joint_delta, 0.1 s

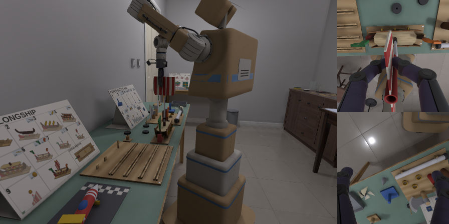R joints 144 52 -131 127 -75 26 67, 307 -352 314, 0 0 -100, 0 100 0, 126, tips 0 -74 146, 0 74 147. L joints 129 20 -107 123 -68 28 -47, 304 156 312, 0 1 -100, 50 -87 -1, 0, tips 0 4 145, 0 -8 146. Torso joints 533. Base. Camera -410 967 423, 61 -75 -25, -78 -63 2

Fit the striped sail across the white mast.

Ri500500500 L499482502491498502500500t500481489i500529482 B500500500
